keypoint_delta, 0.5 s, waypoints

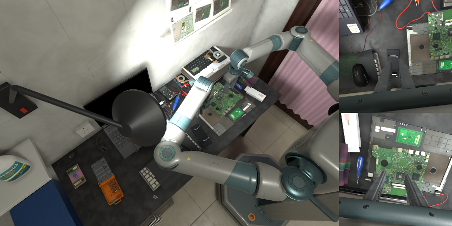R 312 1009 695, 2 100 -1, -75 0 -67, 50. L 111 960 503, 0 100 0, 76 0 65, 18. Base. Camera 1131, -5 88 47, 100 5 0

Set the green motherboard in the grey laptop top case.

R460537516494500498503500505 L521529492495499493508500505 B500500500
